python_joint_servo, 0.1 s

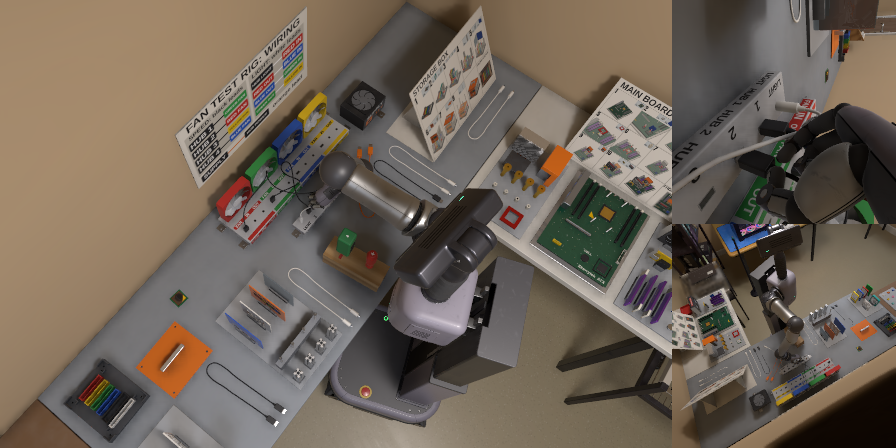R joints 107 8 -35 113 -60 77 -33, 421 -301 851, 54 -20 -82, 34 94 0, 1, tips 15 28 89, 16 47 90, 6 36 61, -8 34 54. Torso joints 827. Base. Camera 221 376 2443, 7 -36 -93, -95 -30 5
arm.servo_j([1.862, 0.141, -0.605, 1.970, -1.043, 1.340, -0.583])
arm.gripper.move(0.001)
arm.move_thumb(0.015, 0.028, 0.089)
arm.move_index(0.016, 0.047, 0.090)
arm.move_middle(0.006, 0.036, 0.061)
arm.move_ring(-0.008, 0.034, 0.054)
torso.move(0.827)
base.move(0.000, 0.000, 0.000)

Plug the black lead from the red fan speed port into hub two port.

arm.servo_j([1.861, 0.142, -0.605, 1.969, -1.044, 1.340, -0.583])
arm.gripper.move(0.000)
arm.move_thumb(0.015, 0.034, 0.087)
arm.move_index(0.017, 0.042, 0.088)
arm.move_middle(0.006, 0.036, 0.058)
arm.move_ring(-0.008, 0.034, 0.053)
